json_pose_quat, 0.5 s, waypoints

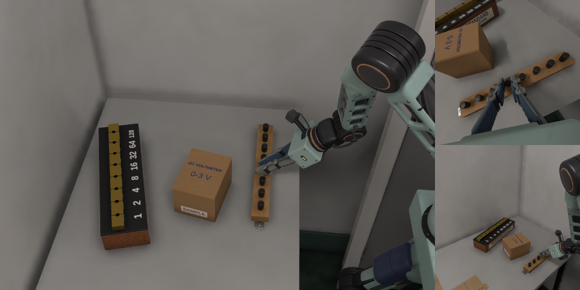R 445 -232 850, 65 -14 -75, -22 -98 0, 16. Base. Camera 472 706 1907, 7 -69 -72, -99 -10 0
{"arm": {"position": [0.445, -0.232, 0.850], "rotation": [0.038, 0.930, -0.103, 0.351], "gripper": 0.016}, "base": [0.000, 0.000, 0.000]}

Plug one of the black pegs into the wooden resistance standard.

{"arm": {"position": [0.444, -0.232, 0.860], "gripper": 0.000}}
